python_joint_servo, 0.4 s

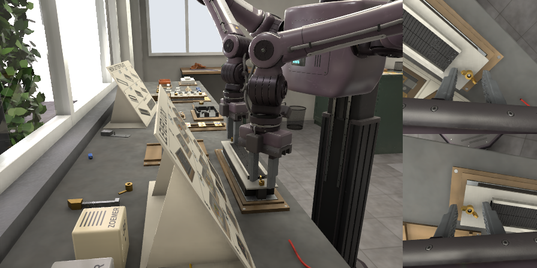R joints 126 17 -134 127 -46 10 -161, 348 -87 883, 0 0 -100, 14 99 0, 38. L joints 102 45 -112 104 -75 5 161, 469 210 884, 0 0 -100, -23 97 0, 38. Torso joints 700. Base. Camera 897 709 1191, -45 -84 -30, -88 48 -1
right.servo_j([2.194, 0.304, -2.338, 2.223, -0.801, 0.175, -2.817])
right.gripper.move(0.038)
left.servo_j([1.786, 0.786, -1.958, 1.816, -1.308, 0.088, 2.817])
left.gripper.move(0.038)
torso.move(0.700)
base.move(0.000, 0.000, 0.000)

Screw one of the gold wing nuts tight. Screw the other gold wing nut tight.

right.servo_j([2.195, 0.303, -2.340, 2.224, -0.800, 0.176, -2.835])
right.gripper.move(0.007)
left.servo_j([1.782, 0.788, -1.956, 1.815, -1.308, 0.087, 2.833])
left.gripper.move(0.007)
